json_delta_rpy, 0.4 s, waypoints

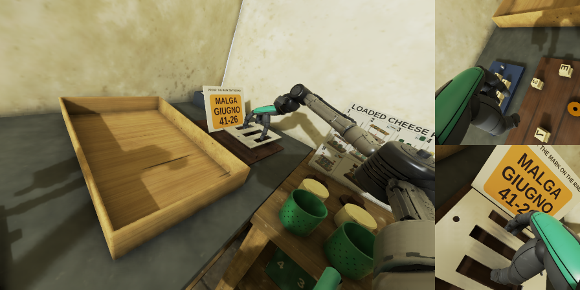R 599 -622 62, 0 0 -100, 100 8 0, 71, tips 15 4 125, 24 90 125, 6 90 125, -9 40 58, -21 40 52. L 511 234 139, 0 0 -100, -88 48 0, 20, tips 15 -22 124, 15 -71 125, 7 -43 74, -10 -40 66, -21 -39 60. Base. Head -40 14. Camera 242 -61 334, 60 -62 -51, -60 -77 24

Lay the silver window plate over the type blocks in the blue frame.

{"right": {"position": {"x": -0.5, "y": 0.6, "z": 13.9}, "grip": 0.58, "thumb": {"thumb_x": 1.0, "thumb_y": 38.0, "thumb_z": -6.0}, "index": {"index_x": -1.1, "index_y": -19.8, "index_z": -1.1}, "middle": {"middle_x": -0.4, "middle_y": -19.8, "middle_z": -3.0}, "ring": {"ring_x": -1.0, "ring_y": 1.0, "ring_z": -0.7}, "little": {"little_x": -0.3, "little_y": 1.7, "little_z": -1.5}}, "left": {"position": {"x": -0.2, "y": 0.4, "z": 0.1}, "thumb": {"thumb_x": 0.0, "thumb_y": 0.6, "thumb_z": 0.0}, "index": {"index_x": -0.1, "index_y": 0.2, "index_z": 0.0}, "middle": {"middle_x": 0.0, "middle_y": -0.1, "middle_z": 0.2}, "ring": {"ring_x": 0.0, "ring_y": 0.1, "ring_z": -0.1}, "little": {"little_x": 0.2, "little_y": 0.0, "little_z": 0.1}}}
